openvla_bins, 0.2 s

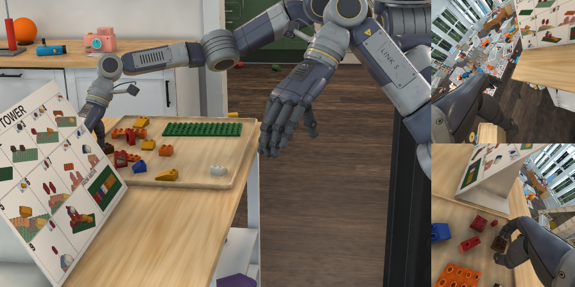R -315 38 1591, 4 93 35, -57 31 -76, 43, tips 14 18 124, 24 75 125, 6 75 125, -10 40 66, -22 39 60. L 128 -7 1089, 3 94 35, 78 -24 57, 96, tips 15 12 123, 21 -106 124, 4 -106 125, -13 -107 122, -28 -104 102. Base. Camera 617, -4 -93 -36

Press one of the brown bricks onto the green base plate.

128 128 128 128 128 128 87 128 130 128 128 126 128 128 126 128 128 128 128 128 128 128 128 128 128 128 128 128 255 128 128 128 128 128 128 128 128 128 128 128 128 128 128 128 128 128 128
